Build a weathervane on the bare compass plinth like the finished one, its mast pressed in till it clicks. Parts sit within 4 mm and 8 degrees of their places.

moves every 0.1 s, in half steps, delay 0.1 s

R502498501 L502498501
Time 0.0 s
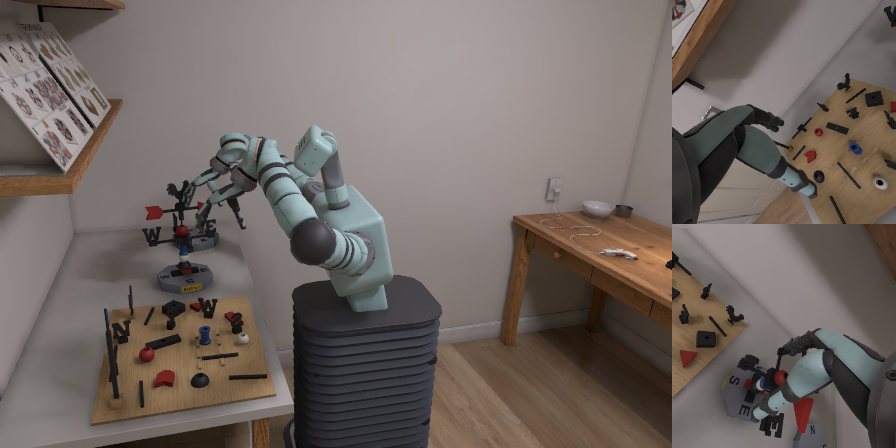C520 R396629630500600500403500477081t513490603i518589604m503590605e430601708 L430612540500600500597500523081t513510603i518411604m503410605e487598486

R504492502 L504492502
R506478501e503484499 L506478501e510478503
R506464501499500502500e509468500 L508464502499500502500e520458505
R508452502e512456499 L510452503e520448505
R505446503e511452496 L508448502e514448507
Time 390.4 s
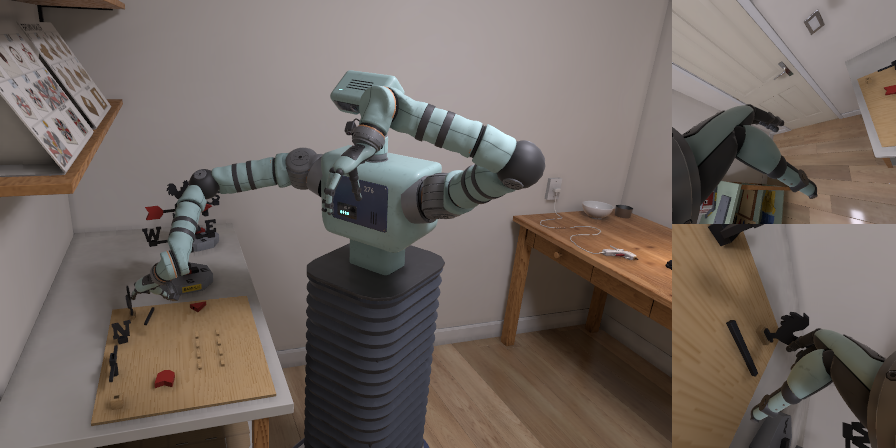C520 R365688587495582557400500491061t513490603i513589604m505537563e399611628 L500577488500600500562500578081t513510603i518411604m503410605e585556493

Rt500513495i500483489
Rt500514489i500485487
Rt500512487i500489489
Rt500510491i501490496
Rt501511495i501490499
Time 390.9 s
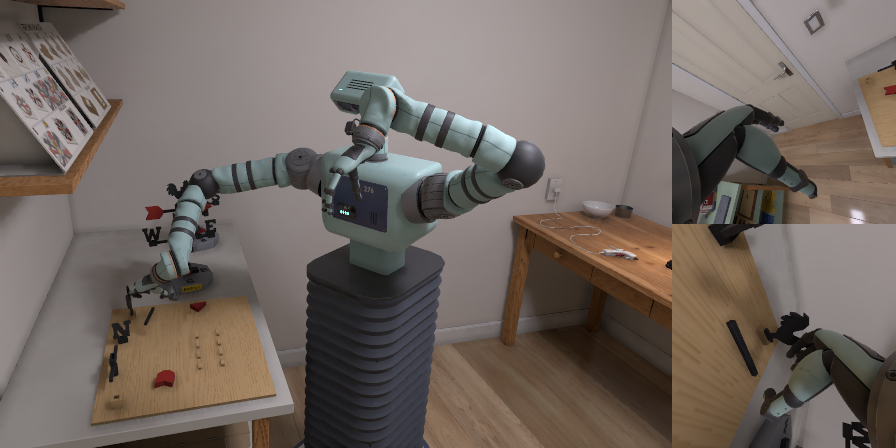C520 R365688587495582557400500491029t513510592i513566591m505537563e399611628 L500577488500600500562500578081t513510603i518411604m503410605e585556493

Rt501510498i501489500
Rt501510499i500495500
Rt500505500i500499500
Rt499499499i500498499m500500499
Rt499495500i500498500
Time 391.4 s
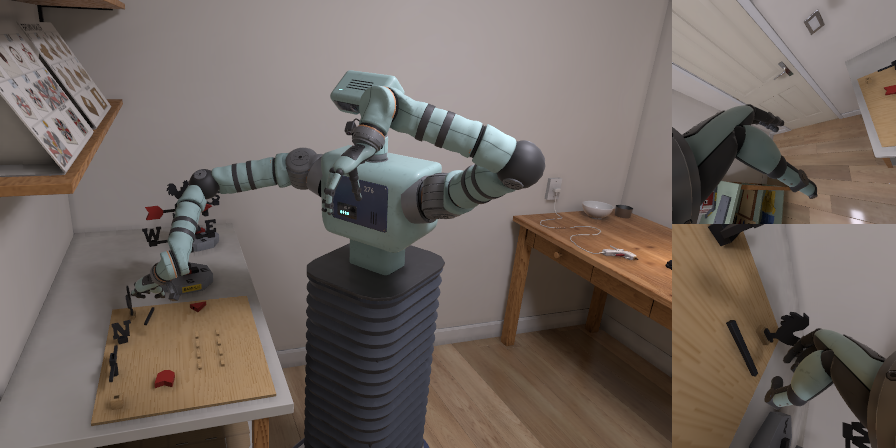C520 R365688587495582557400500491014t514521591i514558592m505537563e399611628 L500577488500600500562500578081t513510603i518411604m503410605e585556493

Rt500501500
Rt501503500
hold
Rt500501499i500498499
Rt500504499i501495498m500500499
R501506503t500502500i500500501m500500501
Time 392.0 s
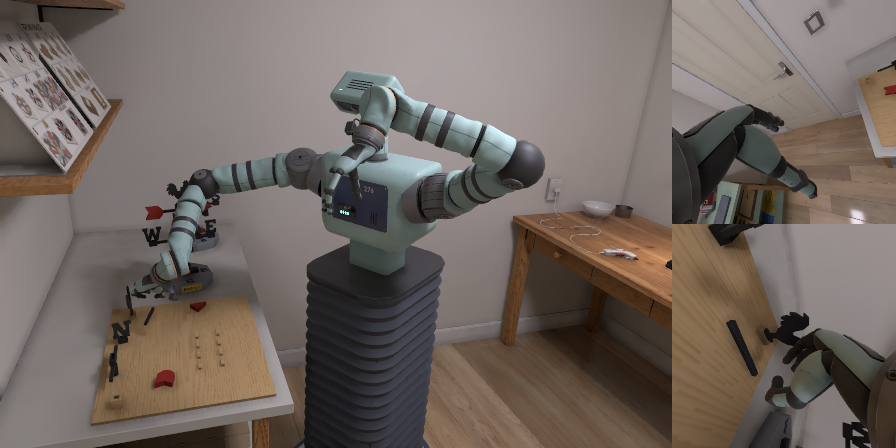C520 R365688587495582557400500491012t514521590i514555591m505536562e399611628 L500577488500600500562500578081t513510603i518411604m503410605e585556493

R503520504t500503500i500498500m499500500
R504528502t500500501i499503501m500500501
R502528501i500502500
R502528501501498503500
R502526501
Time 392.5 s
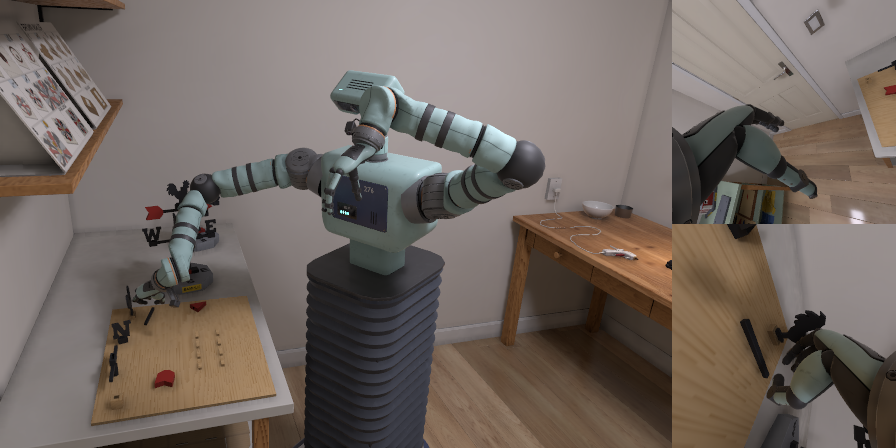C520 R365694587495582557400500491010t514524591i514555592m505536562e400615626 L500577488500600500562500578081t513510603i518411604m503410605e585556493

R502524501
R502522501
R502514501
hold
Rt501500500
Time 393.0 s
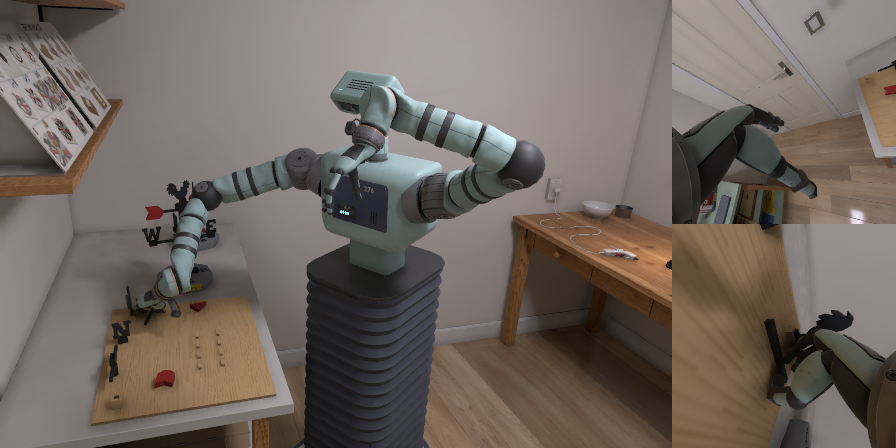C520 R365701587494582558400499491010t513523591i515556591m505536562e401619624 L500577488500600500562500578081t513510603i518411604m503410605e585556493

hold
hold
Rt502501500i500499500
Rt501505500i500495500
hold
hold
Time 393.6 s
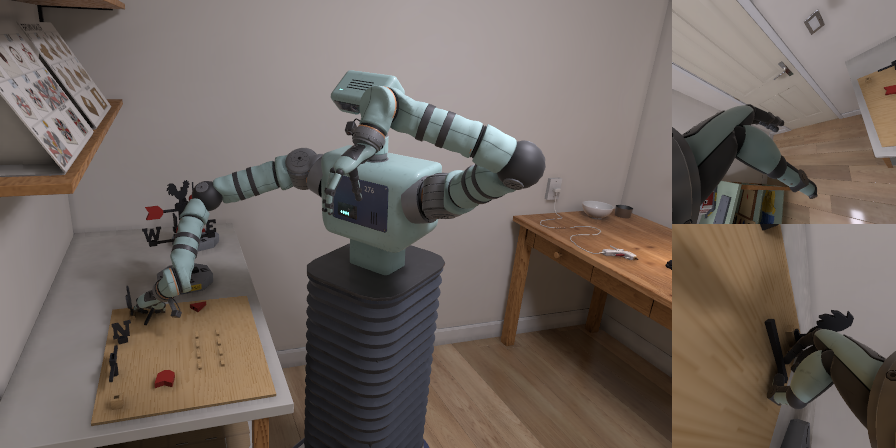C520 R365701587494582557400499491006t514526590i515553591m505536562e401619624 L501577488500600500562500578081t513510603i518411604m503410605e585556493

Ri501495500
hold
Ri501496500
Rt500501500i500496500
Rt500502500i500496501
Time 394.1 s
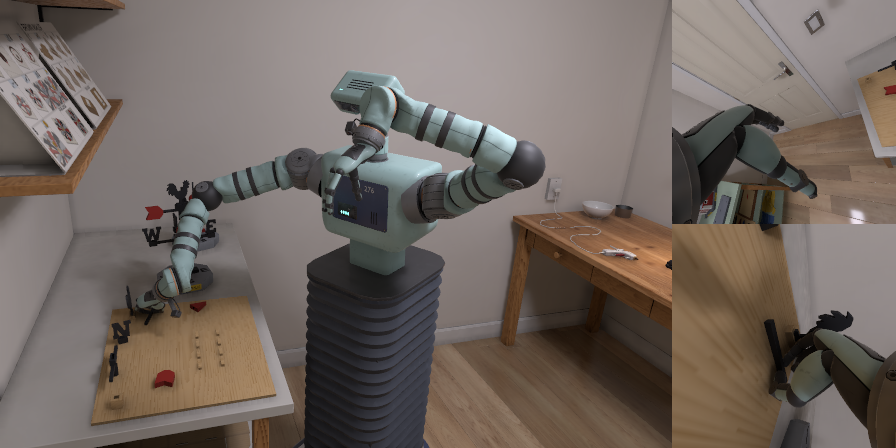C520 R365701587494582557400499491002t514528590i516549591m505536562e401619624 L501577488500600500562500578081t513510603i518411604m503410605e585556493

Rt500503500i500496501
Rt501500500i500500501
Rt501502499i500498499m500500499
Rt501504497i501496497m500500497
Rt501505497i501495497
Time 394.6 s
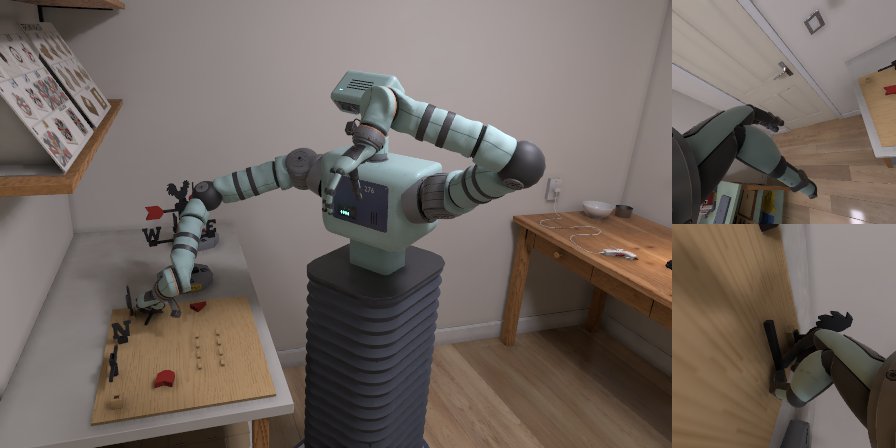C520 R365701587494582557400499491000t514530590i516547591m505536561e401619624 L501577488500600500562500578081t513510603i518411604m503410605e585556493

Rm500500497
Rt501505498i501495498m500500497
hold
Rm500500497
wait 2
R504488502m500500498
R504478502
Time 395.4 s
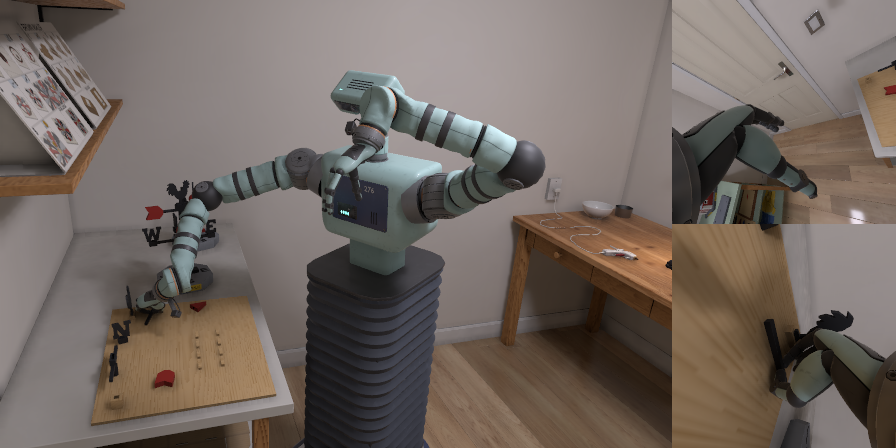C520 R365700587494582557400499491000t515530590i516547591m505537556e401619624 L501577488500600500562500578081t513510603i518411604m503410605e585557493

R501482503m500500498
Rt500502499i500497499m500501499
R502494501i500498499m500501500
Rm500500501
R502494501m500500502
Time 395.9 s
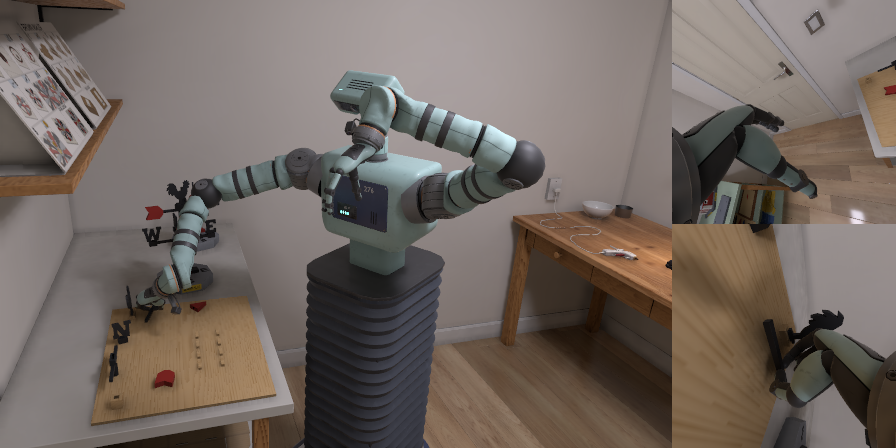C520 R365698587494582557400499491000t514530590i516547591m506537554e401618625 L500577488500600500562500578081t513510603i518411604m503410605e585556493

R499478502498502499500
R499456502498504499500
R500430504499506497500
R496410507499510497500
R490398511499514497500i500497499e490440515
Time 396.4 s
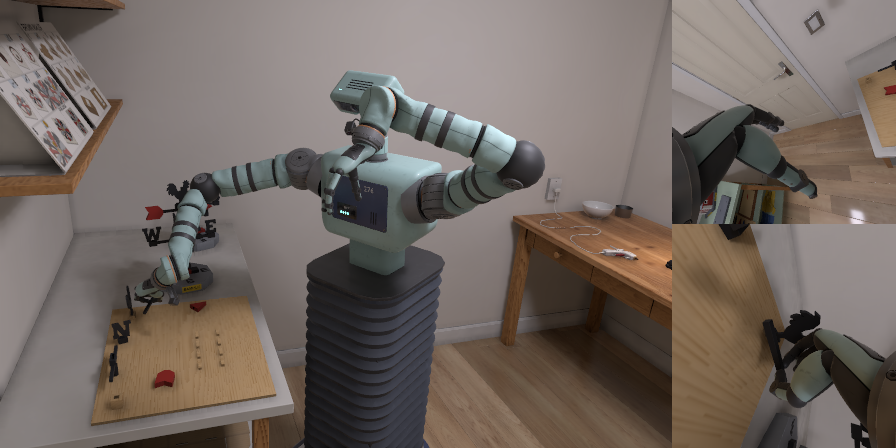C520 R365687588497582556400500494000t514530590i516547591m506537556e399609629 L500577488500600500562500578081t513510603i518411604m503410605e585556493

R485394517499518497500t501503499i501496498
R479396523497520496500t501504499m500500499
R474400529497520496500m500500498
R466406541499520497500t500505498i501495497
R459414551498520499500
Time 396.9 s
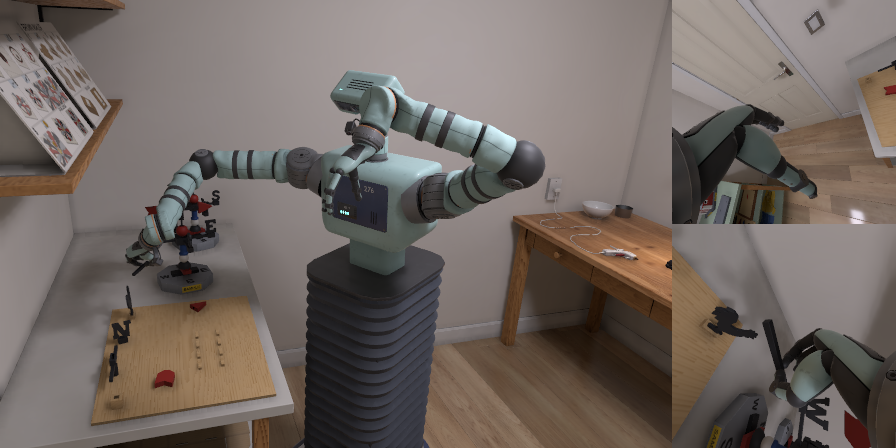C520 R360662593508584554400503509000t515530590i516547591m506537555e398596635 L500577488500600500562500578081t513510603i518411604m503410605e585556493

R454426560498520499500t500506497i501494497m500501499
R450440569499520497500
R445454578498520499500
R445468587498520499500
R449480591498520499500
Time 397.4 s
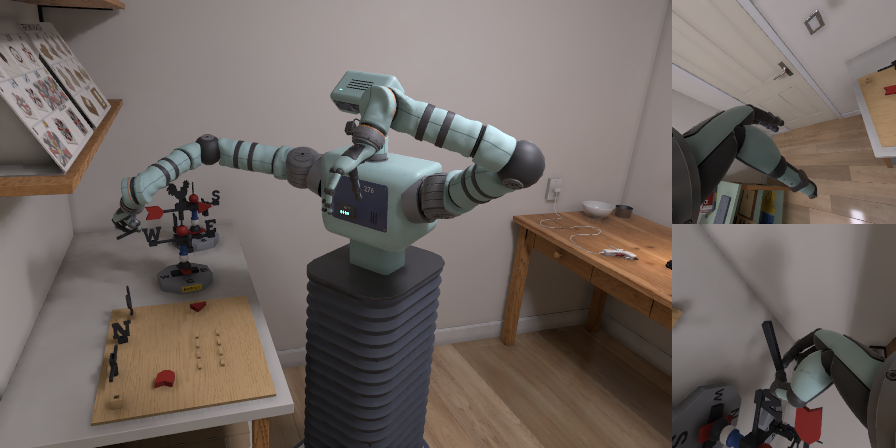C520 R347644610519585550404505528000t514530590i516546591m506538553e400588644 L500577488500600500562500578081t513510603i518411604m503410605e585556493

R455488594500520500500
R466496599499520502500
R475500602499518502500
R488500604502518501500t501505498i500495497
R500502606502518501500t501503499i500497498
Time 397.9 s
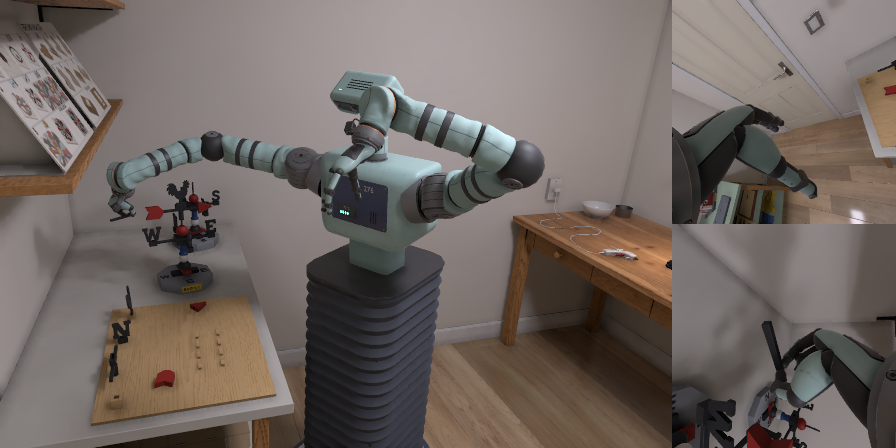C520 R336642636529585544411507546000t514530590i516546591m506538553e402587652 L500577488500600500562500578081t513510603i518411604m503410605e585556493

R509504606502518501500t501502500i500497499m500499501
R517504605502518501500t501502499m500499502
R522504603502516501500
R523502601502514501500m500500502
R522498603502514501500
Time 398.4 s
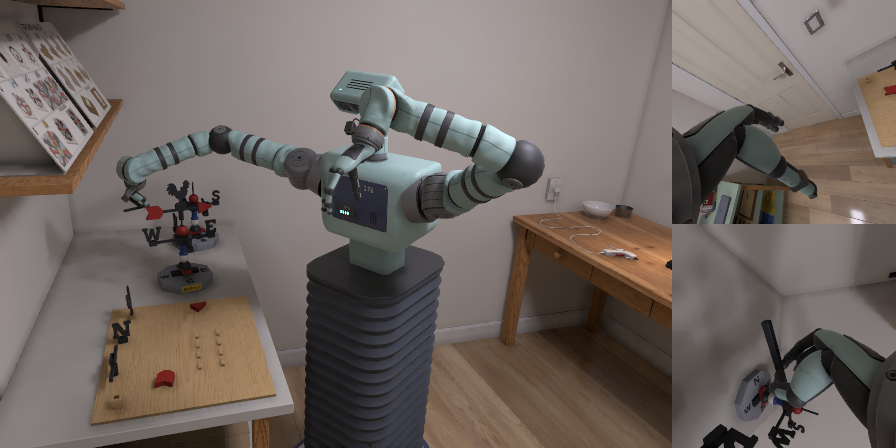C520 R338644665536585539420506560000t515529590i516546592m506537555e407583663 L500577489500600500562500578081t513510603i518411604m503410605e585556493

R518498606504514502500
R515500604504512500500
R515502604504512500500t500503499i501497498
R516510602504512502500
R517520598504510500500t500504499
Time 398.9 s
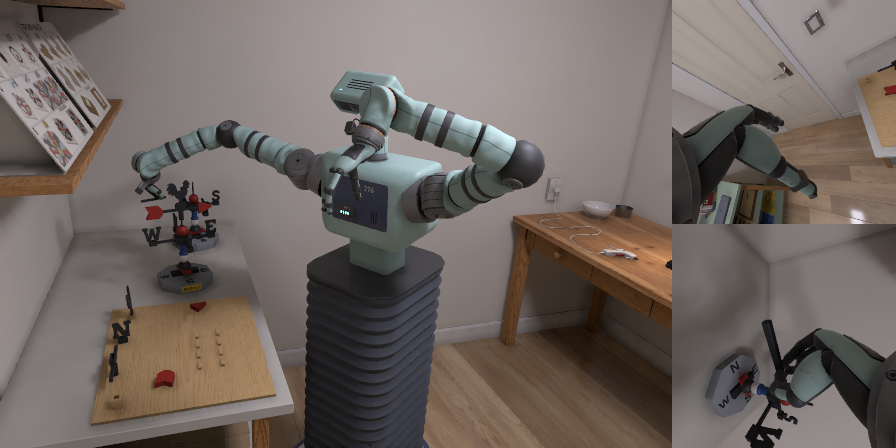C520 R343645694541584537429504570000t515529590i516546592m506537556e411581670 L500577489500600500562500578081t513510603i518411604m503410605e585557493

R521534591504508500500t500504498i500496497m500500499
R526548581504508500500t501505498m500500498
R527554561504506500500t501506498i501495497
R526554542502504501500t501506497i501494497m500500498
R520544526502504501500
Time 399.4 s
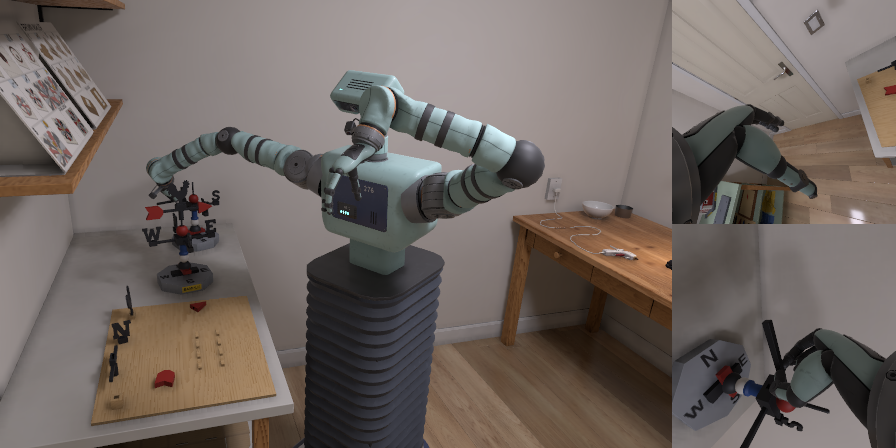C520 R349659718544582536435501576000t514530591i516546591m506537554e411589671 L500577489500600500562500578081t513510603i518411604m503410605e585557493

R515530514t501505498i501495497
R511514505t500504498
R506502501t500502499i500497499
Rm500500502
hold
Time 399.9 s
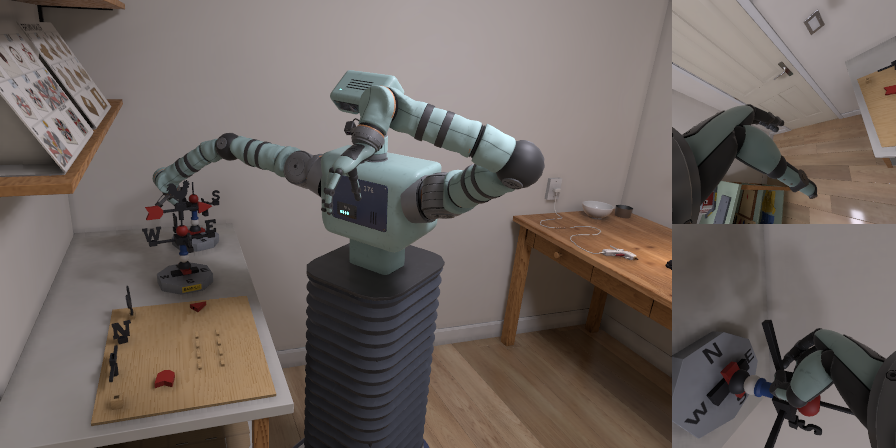C520 R352665721545582536436501577000t514529591i516546591m506537553e410591672 L500577488500600500562500578081t513510603i518411604m503410605e585557493

Rm500500502
hold
hold
R503494499
hold
hold
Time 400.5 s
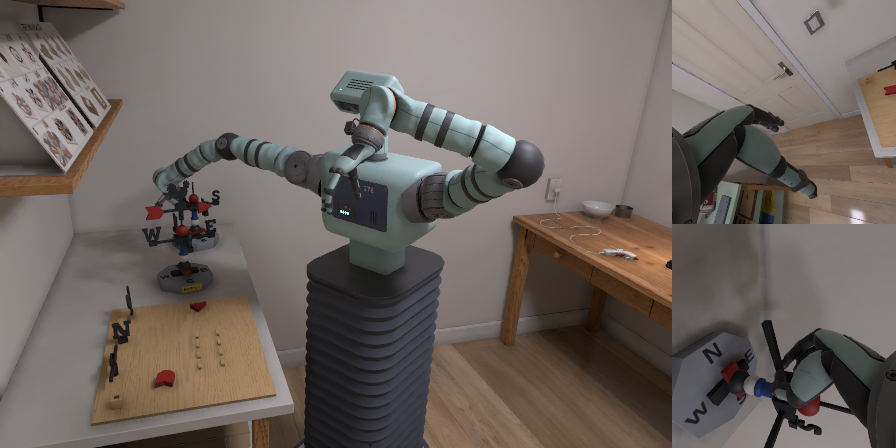C520 R352665721545582536436501577000t514529591i516546592m506537555e410591672 L500577489500600500562500578081t513510603i518411604m503410605e585557492

hold
R505496503502496505500
R506494505503494508500
R509494505503494508500
R509496505
R509496505
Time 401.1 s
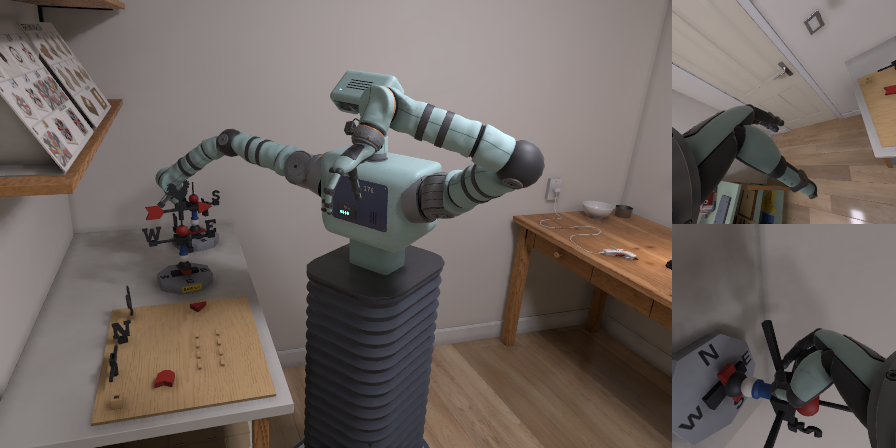C520 R352664722539583540433496574000t514529591i516546592m506537555e412587673 L500577489500600500562500578081t513510603i518411604m503410605e585557493

hold
R504496502
R504496502
R504496502
R504498502
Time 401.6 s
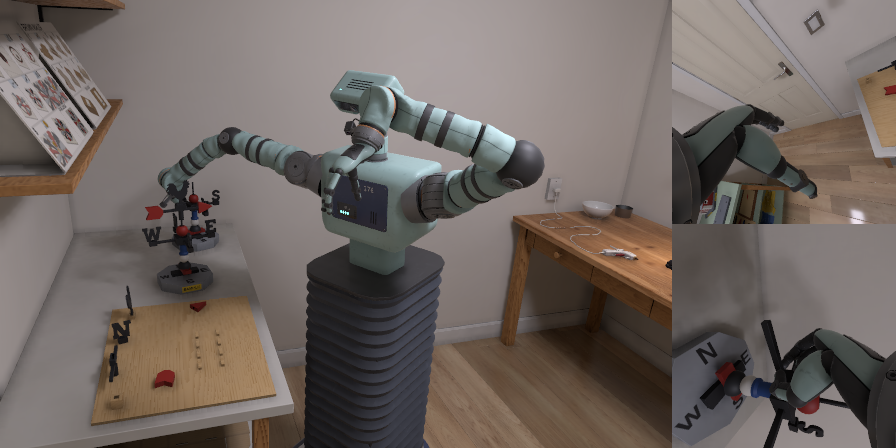C520 R353664723539583540433496574000t514529591i516546592m506537555e412587673 L500577488500600500562500578081t513510603i518411604m503410605e585557492

hold
R504496500
hold
R506494501
hold
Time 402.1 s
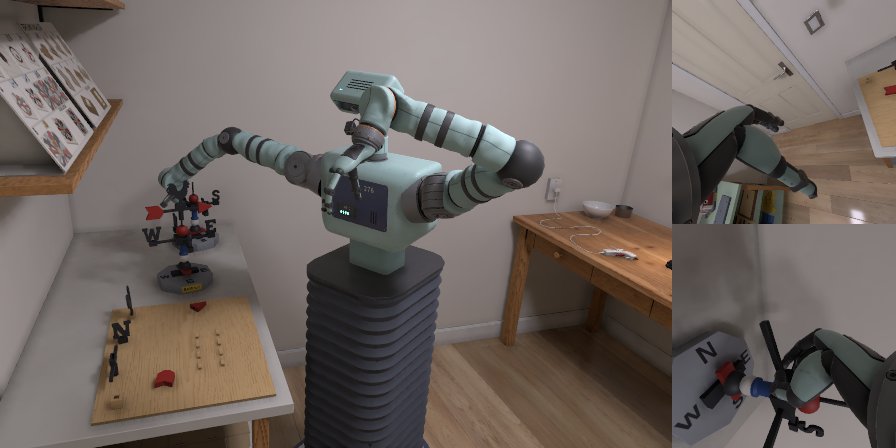C520 R353665723539583540433496574000t514529591i516546592m506537555e412586674 L500577489500600500562500578081t513510603i518411604m503410605e585557492

R504498502
hold
hold
hold
R508496506499500502500
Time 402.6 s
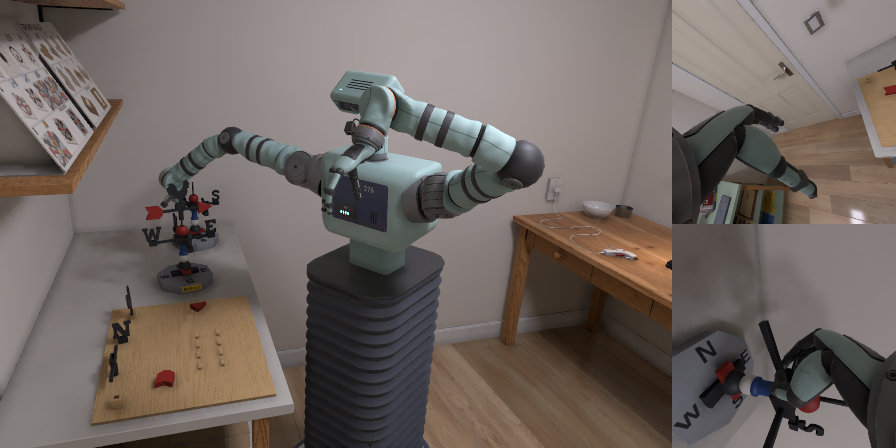C520 R354665723539583540433496574000t514529591i516546592m506537555e412587674 L500577489500600500562500578081t513510603i518411604m503410605e585557492

R514494512497502505500
R516494513497504505500
R514494512497504505500
R510496507
hold
